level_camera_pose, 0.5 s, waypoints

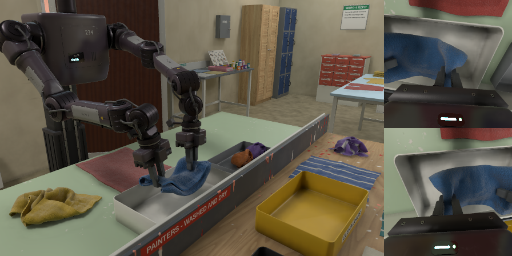R -101 436 801, 17 99 2, 62 -12 77, 17. L -1 439 918, 2 99 -17, 63 12 77, 13. Base. Camera 562, 0 31 95, 100 0 0
R475609450517599502562488577017 L500610479502599483563512577013 B500500500

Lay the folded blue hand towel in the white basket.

R475622450517599501562488577011 L500623479502599484562511578009 B500499500
